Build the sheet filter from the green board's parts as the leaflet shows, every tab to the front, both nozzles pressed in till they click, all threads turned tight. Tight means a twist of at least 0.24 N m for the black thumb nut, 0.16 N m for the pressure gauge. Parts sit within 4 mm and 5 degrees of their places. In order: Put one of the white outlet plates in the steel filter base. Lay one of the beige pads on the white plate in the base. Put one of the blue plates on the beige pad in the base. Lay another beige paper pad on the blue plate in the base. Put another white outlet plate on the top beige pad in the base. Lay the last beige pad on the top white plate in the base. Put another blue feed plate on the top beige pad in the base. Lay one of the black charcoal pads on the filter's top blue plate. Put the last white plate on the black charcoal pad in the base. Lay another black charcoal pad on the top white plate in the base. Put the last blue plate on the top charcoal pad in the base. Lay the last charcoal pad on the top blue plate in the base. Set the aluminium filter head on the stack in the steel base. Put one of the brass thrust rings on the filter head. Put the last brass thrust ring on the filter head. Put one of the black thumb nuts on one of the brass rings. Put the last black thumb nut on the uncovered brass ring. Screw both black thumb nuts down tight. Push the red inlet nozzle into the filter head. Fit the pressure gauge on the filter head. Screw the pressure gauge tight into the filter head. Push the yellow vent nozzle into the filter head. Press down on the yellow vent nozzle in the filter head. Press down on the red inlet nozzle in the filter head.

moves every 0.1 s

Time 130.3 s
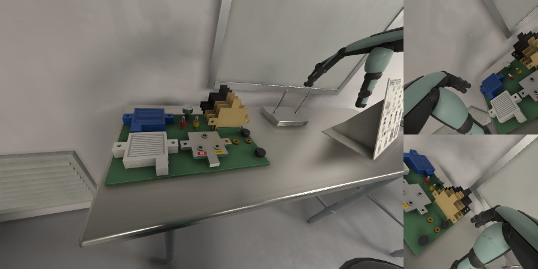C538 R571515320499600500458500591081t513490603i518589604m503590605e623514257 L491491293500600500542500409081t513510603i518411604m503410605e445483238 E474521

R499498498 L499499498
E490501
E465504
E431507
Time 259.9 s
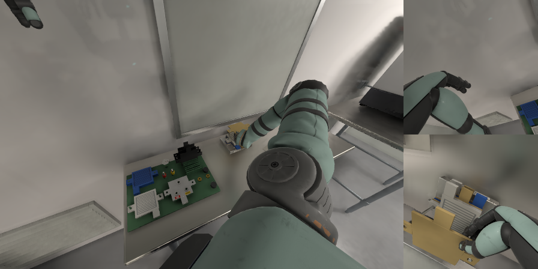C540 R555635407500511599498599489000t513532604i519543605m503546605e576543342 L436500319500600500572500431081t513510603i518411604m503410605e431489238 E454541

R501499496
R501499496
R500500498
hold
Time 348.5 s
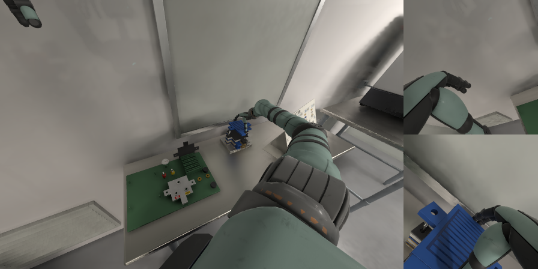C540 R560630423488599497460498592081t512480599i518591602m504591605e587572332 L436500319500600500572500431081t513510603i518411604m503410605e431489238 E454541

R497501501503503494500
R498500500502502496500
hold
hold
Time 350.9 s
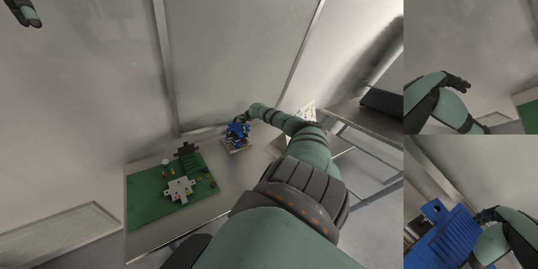C540 R560634424500600502460498591081t514479599i517591602m503590606e587572333 L436500319500600500572500431081t513510603i518411604m503410605e431489238 E454541

R500499497501498499500
R500498498501500498500
hold
R499498499500501500500
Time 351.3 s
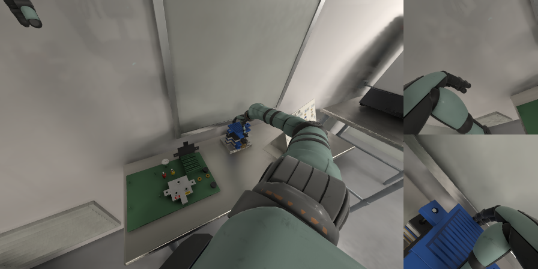C540 R560634423502600503458498591081t514479599i518591603m503590606e587571333 L436500319500600500572500431081t513510603i518411604m503410605e431489238 E454541

R499499499
R500500498t496523506i500477504
hold
hold
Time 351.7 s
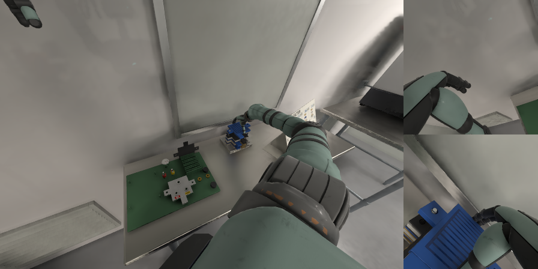C540 R560635424502600503459498591081t513479599i518591603m504590606e587572333 L436500319500600500572500431081t513510603i518411604m503410605e431489238 E454541

hold
R500500499500500503500
R500504500499501505500
R500511500499500504500
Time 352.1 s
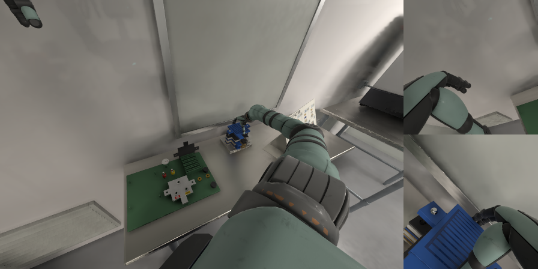C540 R560637424498600502460497591081t513479599i518590603m504590606e586574333 L436500319500600500572500431081t513510603i518411604m503410605e431489239 E454541

R499517499
R499517499
R499521499t501535507i499480503m500488500
R500523500
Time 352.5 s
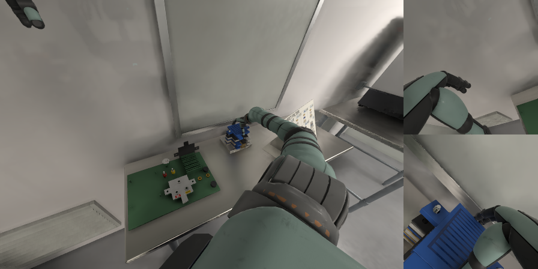C540 R560639426497600503460496591081t512480599i517592602m503591605e584578337 L437500319500600500572500431081t513510603i518411604m503410605e432489242 E454541

R500523501t502528508i500484504m500490501
R500521502499500500500t500507503i500493503m500496501
Rt500498499i500499501m500500501
Rt499498499i500498501m500500501
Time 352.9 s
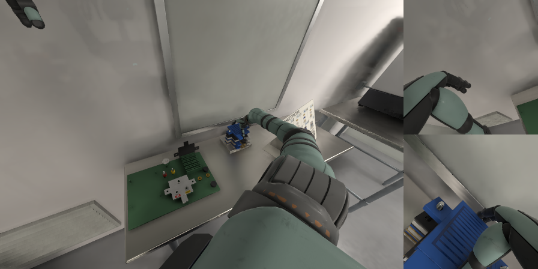C540 R560640426496600503460496591081t513477597i517597600m503592605e583579336 L437500319500600500572500431081t513510603i518411604m503410605e432489242 E454541

Rt499499499i500497501m500501500
Rt498499498i500495502m500502498
Rt498498497i500497500m500507495
Rt498495494i500504496m500513491
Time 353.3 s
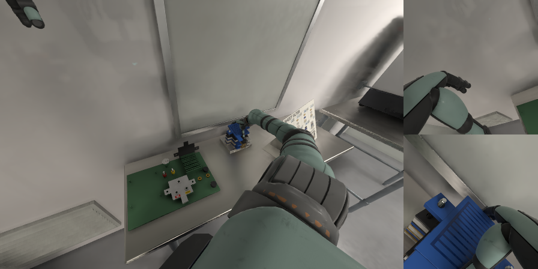C540 R560643425496600503460496591081t514473594i518601596m503596602e583580335 L437500319500600500572500431081t513510603i518411604m503410605e432489241 E454541

Rt495497495i500505495
Rt496499497i500505496
Ri500504497
Rt498502502i500501500m501497501
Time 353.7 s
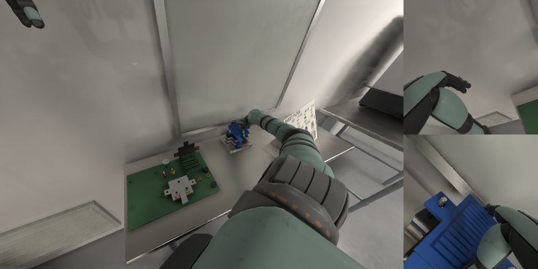C540 R560643425497600501460498592081t513469589i518607592m503606596e582580335 L437500319500600500572500431081t513510603i518411604m503410605e432489240 E454541

Rt499505505i500498502m501496502
hold
Rm500498501
R499503500
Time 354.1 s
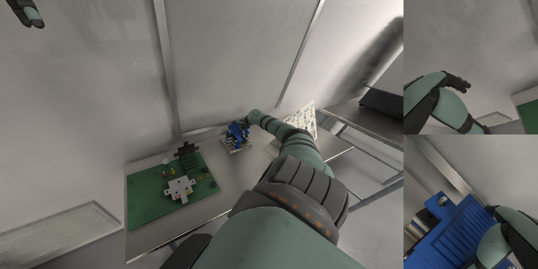C540 R560643425497600501460498592081t515471591i518606593m504602598e582580335 L437500319500600500572500431081t513510603i518411604m503410605e432489240 E454541

R499498500
R499491501e505492499
R499478501
R498465497501498500500t499505503i500497502m500498501
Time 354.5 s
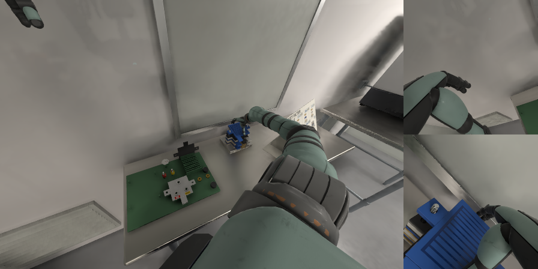C540 R560637424497600502459497591081t513473593i518605594m504601598e584576333 L437500319500600500572500431081t513510603i518411604m503410605e431489238 E454541

R492460487500492498500m500497502
R486461478498484496500t500505503i500496502
R479470471497477493500t500502502i500497503m500497503
R473481468497471492500t500505504i500493505m500492505
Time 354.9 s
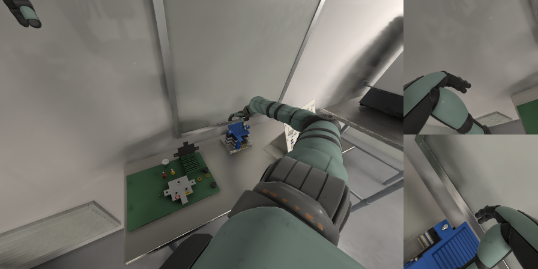C540 R553624415505600500436503577081t513478597i518601597m504598600e591564332 L436500319500600500572500431081t513510603i518411604m503410605e431489238 E454541

R470489470496469492500t500508505i500491506m500489505
R469493472496469492500t500509505i500488507m500488504
R468494473496468491500t500509505i500489506m500489502
R469495476496470492500i500488503m500490500
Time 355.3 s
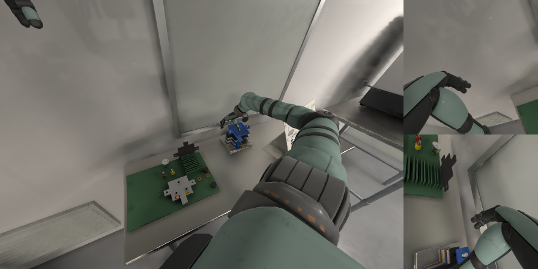C540 R540621403519598501410517540081t513488602i518588605m504584605e589562333 L436500319500600500572500431081t513510603i518411604m503410605e431489238 E454541

R481496485497482495500t500506502i500489501m500488500
R494497493t500509502i500489500m500488500
Rt500510501i500488500m500488500
Rt500510500i500487500m500488500
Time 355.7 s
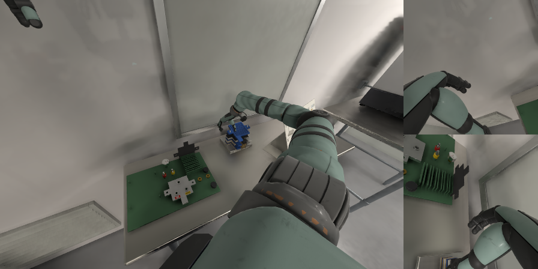C540 R537621401522598501407520530061t513498605i518573605m504570605e588562335 L437500319500600500572500431081t513510603i518411604m503410605e431489238 E454541

Rt500512500i500488500m500488500
Rt500512500i500488500m500488500
Rt500512500i500488500m500489500
Rt500511500i500490500m500495500
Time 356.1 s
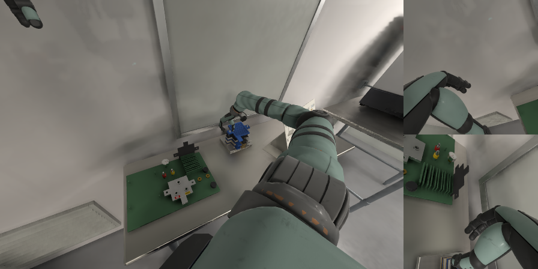C540 R537621401521598501407520530033t513511605i518558605m504556605e587563335 L436500319500600500572500431081t513510603i518411604m503410605e431489238 E454541

Rt500511500i500495500m500496500
Rt500511500i500497500
Rt500505499i500495499m500497499
Rt500501500i500499500m499500500
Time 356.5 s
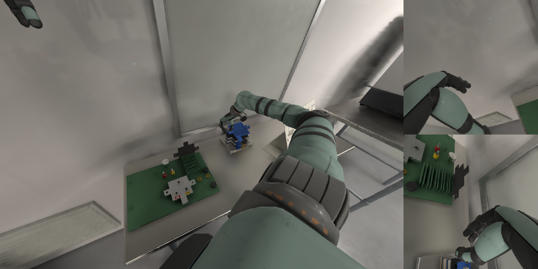C540 R537621401521598501407520530018t513522604i518552605m504553605e587562335 L436500319500600500572500431081t513510603i518411604m503410605e431489238 E454541

R500499499t500504500
R498499499500498500500t501511497i500495498m500497499
R487498492499488497500t500501500i500501500m501500500
R474498483497477494500t500502500i500499500m500499500
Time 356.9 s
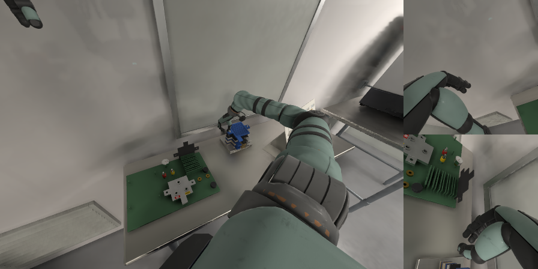C540 R533621399524597502404524518012t513527603i518551604m504552605e585563336 L436500319500600500572500431081t513510603i518411604m503410605e431489238 E454541

R466498479497471492500t500508498i500495499m500498499
R465498480497469491500t500499500i500501500m500501500
R465499481497469491500t500498501i500503501m500502501
R465499482497470492500
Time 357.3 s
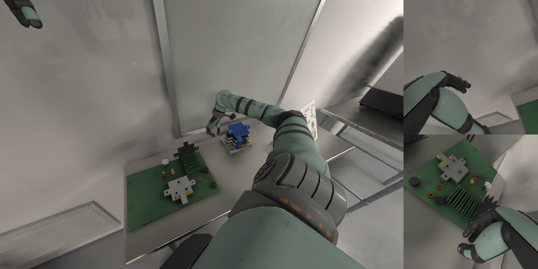C540 R518622391534593512411536472013t513527604i518552605m503553605e575567342 L436500319500600500572500431081t513510603i518411604m503410605e431489238 E454541

R464500483497470492500
R464501485497470491500
R464502487496469491500
R463503488496469491500
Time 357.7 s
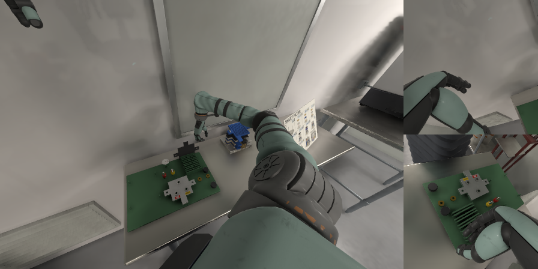C540 R502623386538589524439544434015t513525605i518553606m503553606e558572349 L437500319500600500572500431081t513510603i518411604m503410605e431489238 E454541

R462504489497470492500
R462504490498470492500
R462505492497470491500
R461507494497470491500
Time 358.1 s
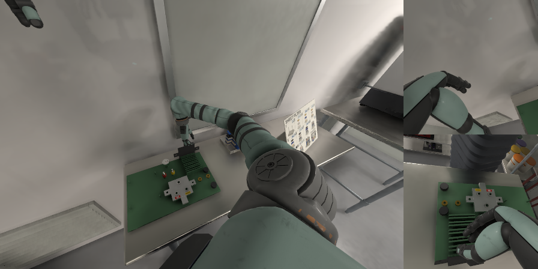C540 R486626383536586537482545412015t513525605i518553606m503554606e536575351 L437500319500600500572500431081t513510603i518411604m503410605e432489238 E454541

R461509496498470492500
R461511498498470492500
R463515500498472493500
R468518501498476494500
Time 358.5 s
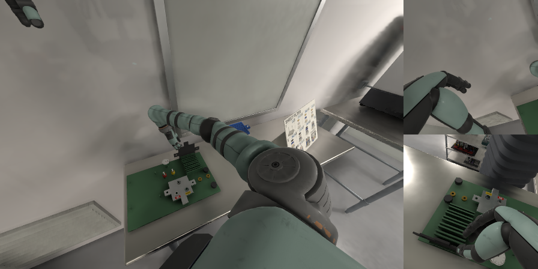C540 R469633384527584547526540412015t513525605i518553606m503554606e510577346 L437500319500600500572500431081t513510603i518411604m503410605e432489238 E454541

R480516500499484496500
R492512499500492498500
R499507499501497499500
hold
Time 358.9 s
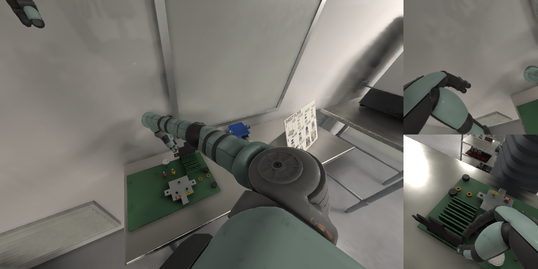C540 R465638385525584549538538416015t513525605i518553606m503554606e498577339 L437500319500600500572500431081t513510603i518411604m503410605e433488238 E454541

hold
hold
hold
hold
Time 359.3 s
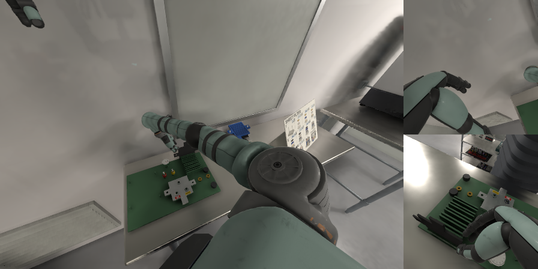C540 R465638385525583549538539416015t513525605i518553606m503554606e498578339 L437500319500600500572500431081t513510603i518411604m503410605e432489238 E454541

hold
R501498497
hold
hold
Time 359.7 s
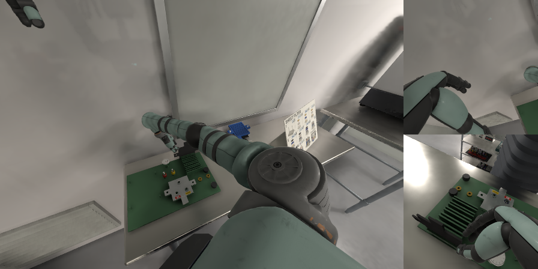C540 R465638384525583549538539416015t513525605i518553606m503554606e498578339 L437500319500600500572500431081t513510603i518411604m503410605e432489238 E454541

hold
hold
hold
R499497497
R499497497500499501500e499495502
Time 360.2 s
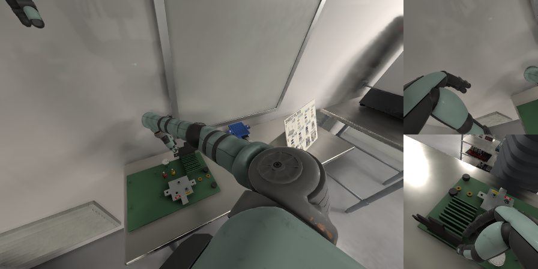C540 R465638384525583549538539416015t513525605i518553606m503554606e498578339 L437500319500600500572500431081t513510603i518411604m503410605e432489238 E454541

R500497497e501490505
R502497498500500500500e500489505
R503498498e499492503
R503498498500501500500e499497501
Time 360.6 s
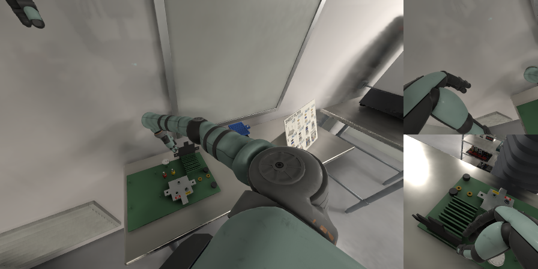C540 R465638384524584549538539416015t513525605i518553606m503554606e499574341 L437500319500600500572500431081t513510603i518411604m503410605e432489238 E454541

R501497498e498499499
hold
hold
R502501498
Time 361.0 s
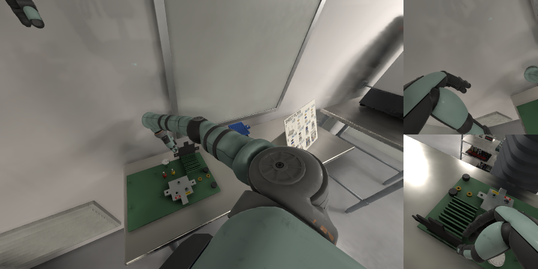C540 R465638384524584549537539416015t513525605i518553606m503554606e499574341 L437500319500600500572500431081t513510603i518411604m503410605e432489238 E454541

R503505499
R504508499
R506510499
R506510499
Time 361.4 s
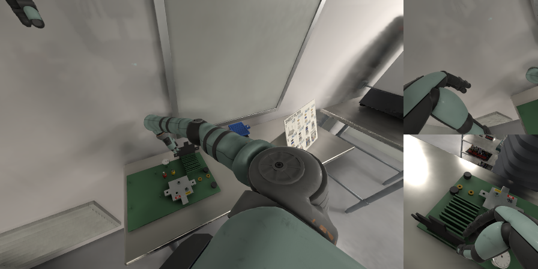C540 R467642385524584549537539416015t513525605i518553606m503554606e499576341 L437500319500600500572500431081t513510603i518411604m503410605e432489238 E454541

R506509500
R504506499
R502503498
hold
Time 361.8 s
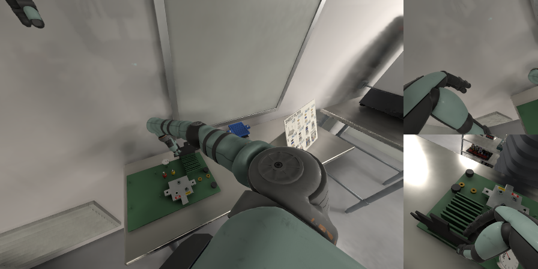C540 R468646385524584549537539416015t513525605i518553606m503554606e498577339 L437500319500600500572500431081t513510603i518411604m503410605e432489238 E454541

R501498498
Rt500503500i500496500m500497500
Rt500506500i500494500m500494500
Ri500494500
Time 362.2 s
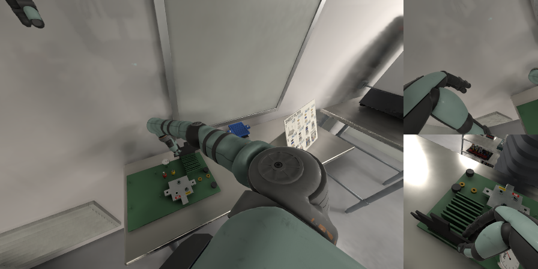C540 R468646386524584549537539416008t513529605i518549606m503550606e498577339 L437500319500600500572500431081t513510603i518411604m503410605e432489238 E454541

Rt500505500i500494500m500494500
Rt500505500i500494500m500494500
Rt500503499i500497499m500498499
Rt501509497i500495498m500497498
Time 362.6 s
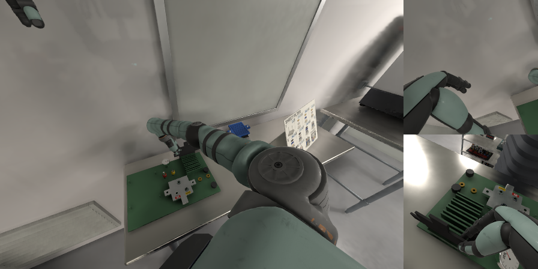C540 R468646386524584549537539416003t513530605i518545606m503548606e498577339 L437500319500600500572500431081t513510603i518411604m503410605e432489238 E454541

Rt501514495i499493496m500496497
Rt501515494m500495497
hold
Rt502513495i500493496m501495497
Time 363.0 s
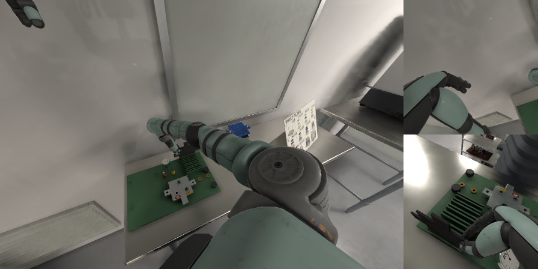C540 R468646385524584549538539416001t513533604i518545605m503548605e498577339 L437500319500600500572500431081t513510603i518411604m503410605e432489238 E454541

Rm501494497
hold
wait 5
R501492499
R501486499
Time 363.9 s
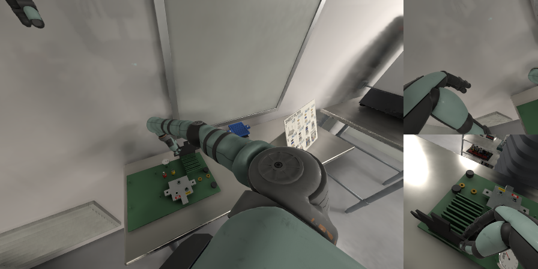C540 R468644386524584549538539416001t513533604i518545605m504548605e499577340 L437500319500600500572500431081t513510603i518411604m503410605e432489238 E454541

R502477497502500500500
R506470496504501499500
R516475497512504497500
R526485499520508496500
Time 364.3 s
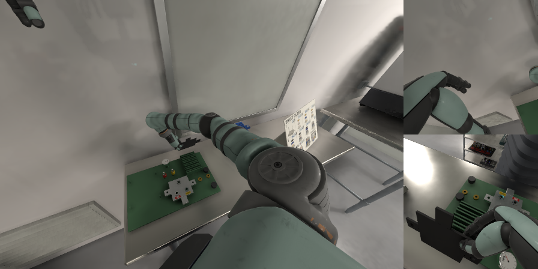C540 R473634385528576559536549420000t513534604i518545605m504547605e510573347 L437500319500600500572500431081t513510603i518411604m503410605e433489238 E454541

R532491500525509496500
R535493502528509496500
R537495504529508496500e528490508
R538496506529505497500e527492506
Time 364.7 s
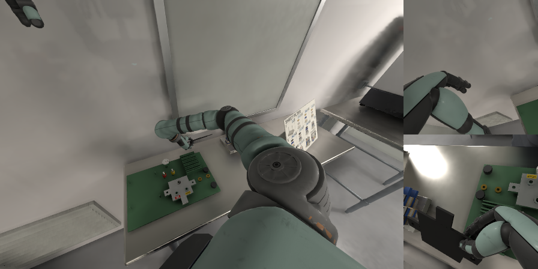C540 R489631388540544581531577444000t513534604i518546605m504547605e525569352 L437500319500600500572500431081t513510603i518411604m503410605e432488238 E454541

R541496508530503499500e531496504
R544497510530500501500e534498502
R547498511528497502500e540499499
R550497511526494503500e543498497
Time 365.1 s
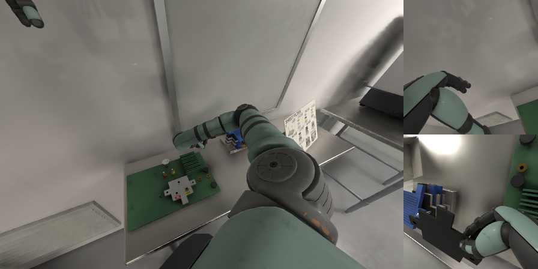C540 R509629394537506593529594482000t514534604i518546605m504546605e541568353 L437500319500600500572500431081t513510603i518411604m503410605e432489238 E454541

R551497512522491505500e544493495
R550498513517489506500
R550497513512488507500
R550497513508487507500
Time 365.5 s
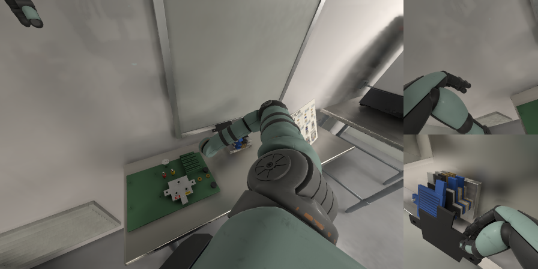C540 R530628401522487597519598509000t514534604i518546605m504546605e561562350 L437500319500600500572500431081t513510603i518411604m503410605e432489238 E454541

R548497513503486508500
R545498512498487508500
R542499512495489508500
R538500511493491507500
